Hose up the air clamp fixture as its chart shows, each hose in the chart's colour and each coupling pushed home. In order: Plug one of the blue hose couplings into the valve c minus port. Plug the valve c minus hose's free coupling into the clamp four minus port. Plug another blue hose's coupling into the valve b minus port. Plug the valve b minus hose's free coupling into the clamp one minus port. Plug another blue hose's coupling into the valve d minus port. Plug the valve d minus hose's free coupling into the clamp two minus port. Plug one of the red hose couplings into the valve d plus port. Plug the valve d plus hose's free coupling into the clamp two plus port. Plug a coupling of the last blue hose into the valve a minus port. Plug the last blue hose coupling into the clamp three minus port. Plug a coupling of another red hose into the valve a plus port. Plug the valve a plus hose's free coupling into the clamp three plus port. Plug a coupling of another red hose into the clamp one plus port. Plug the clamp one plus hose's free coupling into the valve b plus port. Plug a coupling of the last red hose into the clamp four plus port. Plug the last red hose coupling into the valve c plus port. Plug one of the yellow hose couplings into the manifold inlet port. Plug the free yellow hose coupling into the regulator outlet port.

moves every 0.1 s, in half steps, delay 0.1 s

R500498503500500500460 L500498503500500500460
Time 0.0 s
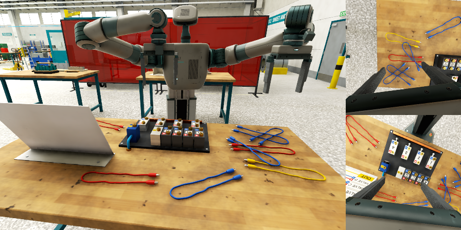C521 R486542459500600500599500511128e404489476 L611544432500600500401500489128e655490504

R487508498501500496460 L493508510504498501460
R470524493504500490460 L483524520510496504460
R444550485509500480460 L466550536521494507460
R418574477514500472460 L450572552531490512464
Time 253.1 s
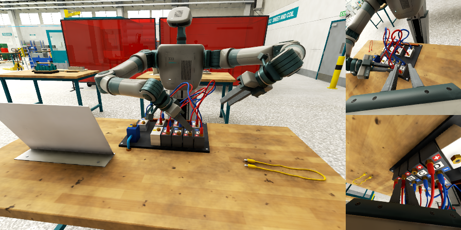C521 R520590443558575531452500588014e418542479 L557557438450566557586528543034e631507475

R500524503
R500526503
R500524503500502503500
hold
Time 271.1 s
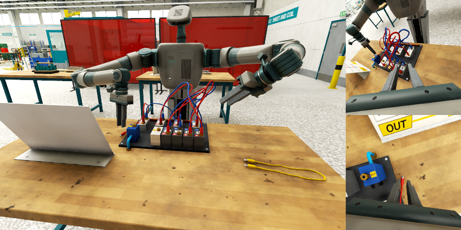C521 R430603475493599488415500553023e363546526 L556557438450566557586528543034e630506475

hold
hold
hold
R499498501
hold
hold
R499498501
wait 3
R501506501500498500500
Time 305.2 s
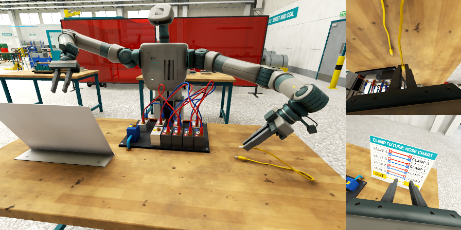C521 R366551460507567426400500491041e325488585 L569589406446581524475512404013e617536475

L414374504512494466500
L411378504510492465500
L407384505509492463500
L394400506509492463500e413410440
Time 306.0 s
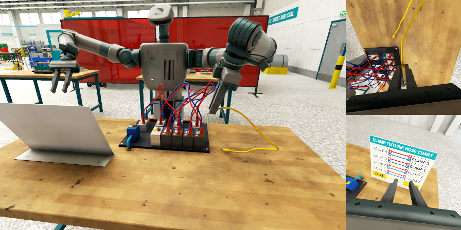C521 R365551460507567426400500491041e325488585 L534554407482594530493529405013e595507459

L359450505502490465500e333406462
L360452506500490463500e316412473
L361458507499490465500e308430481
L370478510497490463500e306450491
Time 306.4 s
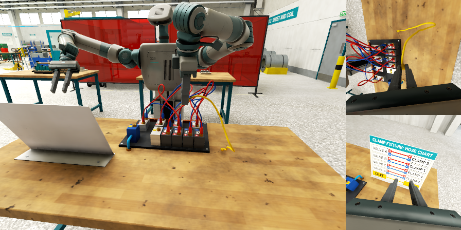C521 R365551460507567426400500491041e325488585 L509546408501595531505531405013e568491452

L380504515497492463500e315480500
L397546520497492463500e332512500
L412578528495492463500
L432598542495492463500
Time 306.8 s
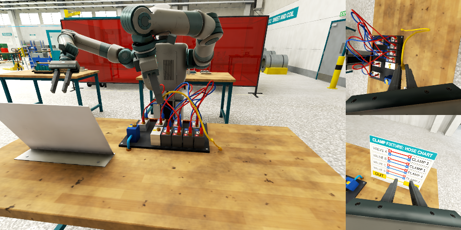C521 R365551460507567426400500491041e325488585 L488549410521593531517528406013e536485451

L449600559493492465500
L471588587493492465500
L491572610493492465500
L506558632493492465500
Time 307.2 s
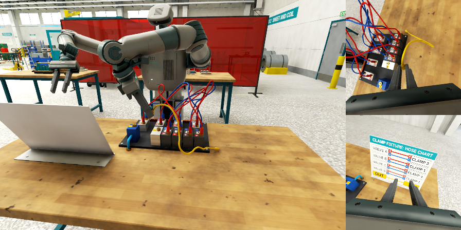C521 R365551460507567426400500491041e325488585 L479565421540587529527519406013e521491451

L516550639493492465500e480490508
L519548636492494466500
L517550623492494466500
L513554596492494472500
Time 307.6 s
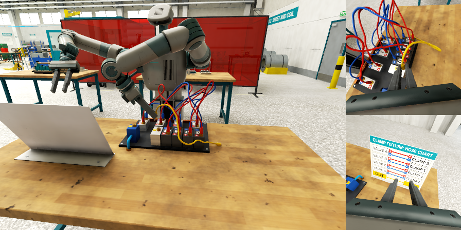C521 R365551460507567426400500491041e325488585 L481575444556579526533508406013e519490453

L511554565495496477500
L507550535
L504540516499498493500
L503524506
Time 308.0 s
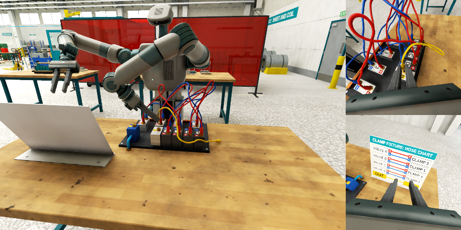C521 R365551460507567426400500491041e325488585 L483584455565572525536500407013e512494453

hold
hold
hold
hold
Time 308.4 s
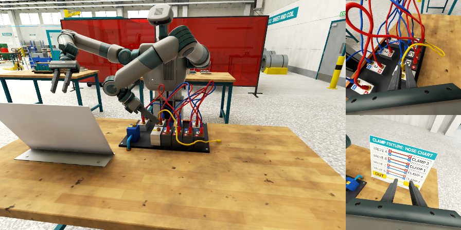C521 R365551460507567426400500491041e325488585 L483587455566571525536500407013e511496453

hold
L504498501
L506498500
hold
hold
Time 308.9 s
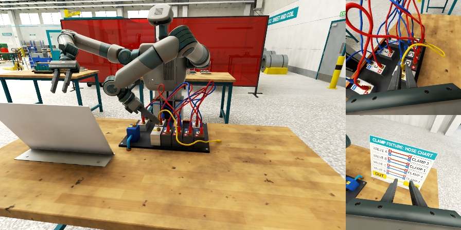C521 R365551460507567426400500491041e325488585 L483587455566571525536500407013e511496453

hold
hold
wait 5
L503504503
L503508503
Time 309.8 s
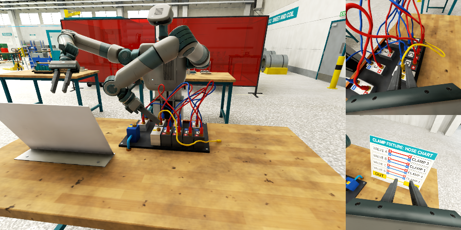C521 R365551460507567426400500491041e325488585 L483587455566571525536500407013e511496453

L503514503
L501516501
L501516501
L501514501
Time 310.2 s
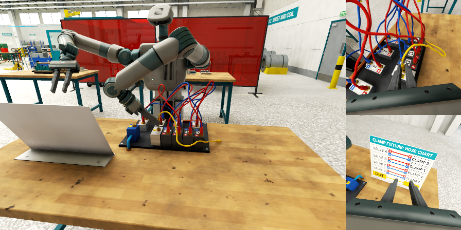C521 R365551460507567426400500491041e325488585 L483589455566571525536500407013e511497453

L503508503
L503504503
hold
hold
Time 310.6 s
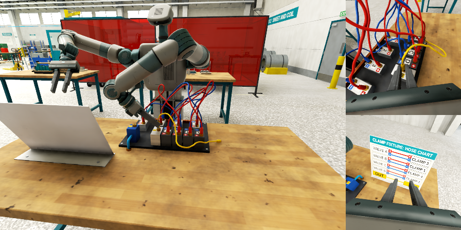C521 R365551460507567426400500491041e325488585 L483590455566571525536499407013e510499453

hold
L503506503
L503512503
L501518501
L501524501
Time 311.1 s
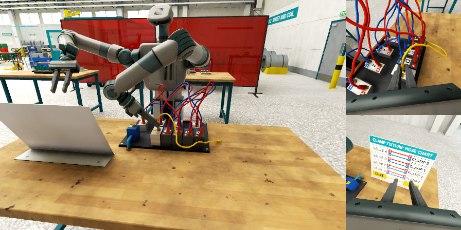C521 R365551460507567426400500491041e325488585 L483591455566571525536499407013e510499453

L501524501
L503526503
L503522503
hold
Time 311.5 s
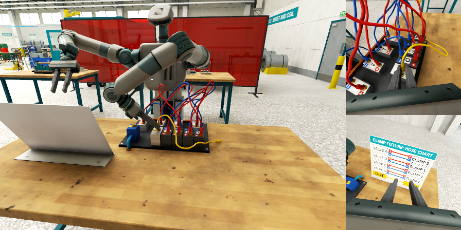C521 R365551460507567426400500491041e325488585 L483593455567570525536499407013e509502453

L503518503
hold
hold
L503508503
L503498503499500507510
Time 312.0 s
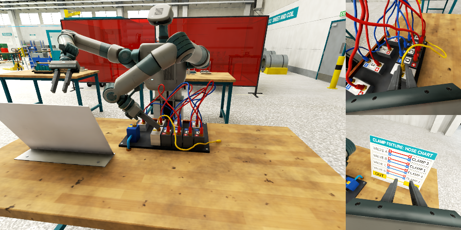C521 R365551460507567426400500491041e324488585 L483593455567569526536499407013e509502453

L503496503499500507509
L504494501499500504500
hold
L500494503
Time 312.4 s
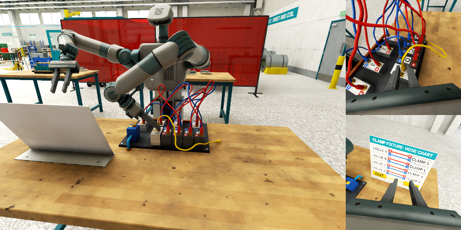C521 R365551460507567426400500491041e325488585 L483593455566571525536500407022e510501452

L490486499
L477472491
L459450484497496500500e463482517
L448434478493492499500e455476522
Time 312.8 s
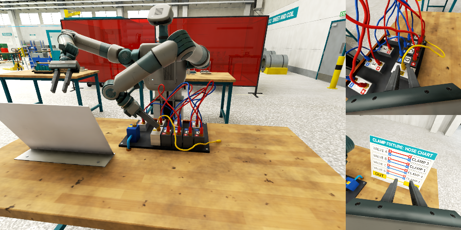C521 R365551460507567426400500491041e325488585 L480590454565572525536500407022e510500453

L451422470486480497500e459470524
L469420460476466496506e474464520
L505422442466452494500
L540424427458440494500
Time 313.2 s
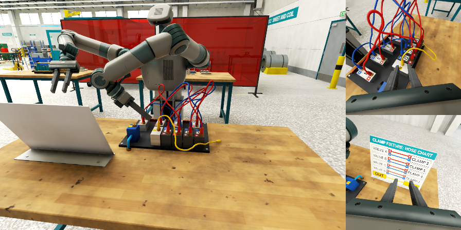C521 R365551460507567426400500491041e325488585 L472577448563573527549490413028e504494456

L573428414455432491500
L594432410453430490500
L608444413455428488500
L618458418458428488500
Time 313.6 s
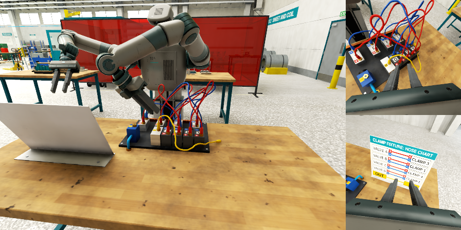C521 R365551460507567426400500491041e325488585 L484565433555578531577467445028e513484456

L628476427459426487500
L638490435462426487500e605490487
L645498442463424486500e610500487
L648504445465424484500e619516487
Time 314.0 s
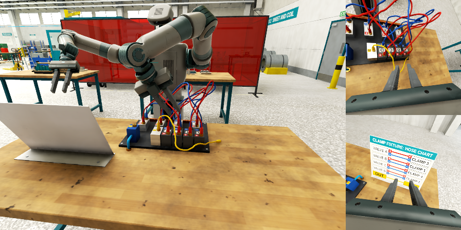C521 R365551460507567426400500491041e325488585 L506561420546582534588453492028e530479454

L647512459468424484500e622522490
L643520474469424483500e629526497
L640530503472422483500e637520508
L636540529473422481500e646520520
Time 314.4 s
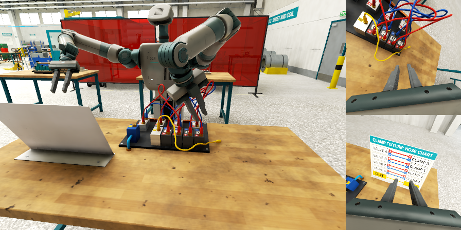C521 R365551460507567426400500491041e325488585 L531564412537585538576449541028e552481453

L633548552476420481500e657526531
L627554566476420481500e658530541
L611560576479420481500e652542546
L591568584480418480500e641554549
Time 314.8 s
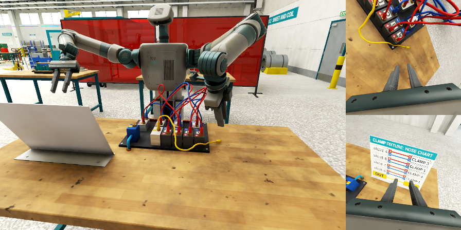C521 R365551460507567426400500491041e325487585 L553572421528587540541451577028e579485457

L559578597483418480500e623562548
L530586605486418480500e607570546
L508590610489418480500e586564542
L496588605490418479500e566552536
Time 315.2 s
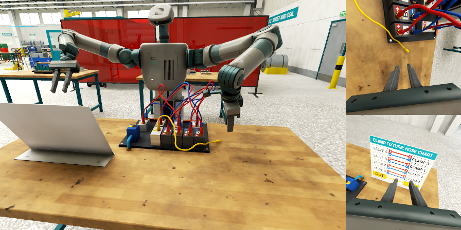C521 R365551460507567426400500491041e325488585 L563586437518589542494458591028e603494466

L491576588493426482500e541532524
L490564566494436483500
L490550544497454489500
L493538527499470493500e497504497
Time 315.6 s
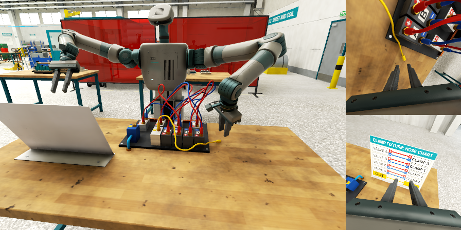C521 R365551460507567426400500491041e325488585 L562600451510589544452466581028e612501471

L494528514500484497500e494502494
L497520508e489498491
L497512506
hold
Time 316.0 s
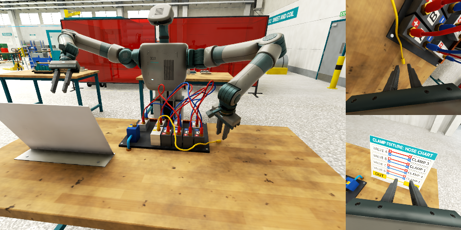C521 R365551460507567426400500491041e325488585 L561605453508589545443467576028e612501471

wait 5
L499498501
hold
L500500503
hold
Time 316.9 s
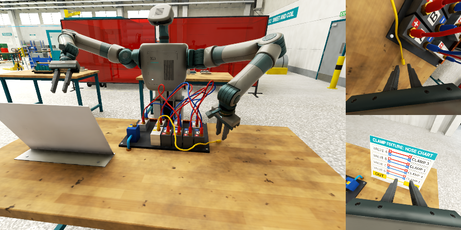C521 R365551460507567426400500491041e325488585 L560605454507589544444467576028e611501471

hold
hold
L497510506497502500496e486486491
L496522510494502500500e477472489
L496532513492502500500e470468484
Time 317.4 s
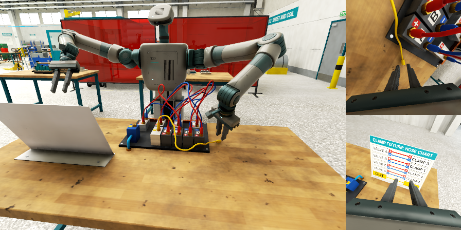C521 R365551460507567426400500491041e325488585 L560606454508590544444467576024e611501471

L496534513e470474484
L497532511494502500500e473484484
L497526508e477492486
hold
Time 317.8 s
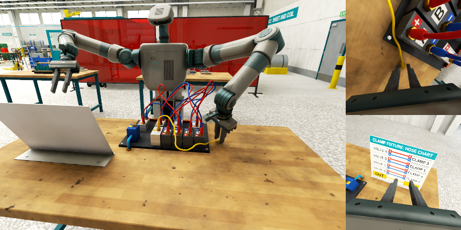C521 R365551460507567426400500491041e325488585 L559612456508591540445470578024e606496468

hold
hold
L500500503500500500476
hold
